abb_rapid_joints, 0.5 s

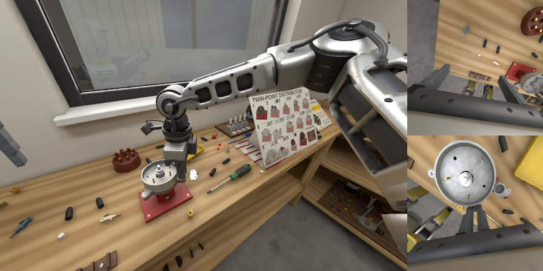R joints 120 20 -116 100 -63 72 -1, 417 -56 117, 0 0 -100, 94 -35 0, 10. L joints 138 58 -117 101 -64 100 59, 400 300 243, 0 -1 -100, 33 -94 1, 110. Torso joints 376. Base. Head -18 31. Camera 126 -28 413, 82 -26 -51, -31 -95 0
T_ROB_R: MoveAbsJ [120.2,20.0,-116.4,99.9,-63.2,72.3,-0.8], vmax, fine, tool0;
T_ROB_R: g_MoveTo 10.1;
T_ROB_L: MoveAbsJ [138.1,58.4,-116.9,101.4,-63.6,100.2,58.8], vmax, fine, tool0;
T_ROB_L: g_MoveTo 109.7;
Set_torso [376.4];
Set_base [0.0,0.0,0.0];
Set_head [-17.8,30.9];

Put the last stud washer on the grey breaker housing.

T_ROB_R: MoveAbsJ [120.2,20.2,-116.3,100.2,-63.5,72.2,-0.6], vmax, fine, tool0;
T_ROB_R: g_MoveTo 0.2;
